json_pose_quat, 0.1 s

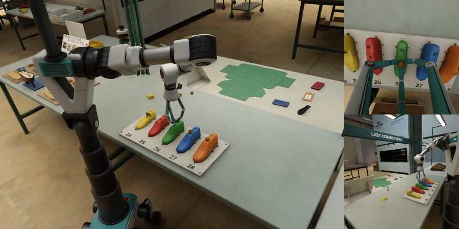R 212 -402 106, 1 0 -100, -81 -58 0, 15, tips 0 -15 199, 11 6 199, -12 7 199. Base. Camera -930 -677 954, 80 20 -57, 18 -98 -10
{"arm": {"position": [0.212, -0.402, 0.106], "rotation": [0.000, -0.890, 0.456, -0.003], "gripper": 0.015, "thumb": [0.000, -0.015, 0.199], "index": [0.011, 0.006, 0.199], "middle": [-0.012, 0.007, 0.199]}, "base": [0.000, 0.000, 0.000]}

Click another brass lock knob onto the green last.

{"arm": {"position": [0.209, -0.401, 0.102], "rotation": [0.001, -0.890, 0.455, 0.000], "gripper": 0.001, "thumb": [0.000, -0.005, 0.196], "index": [-0.001, -0.001, 0.194], "middle": [0.001, -0.002, 0.193]}}
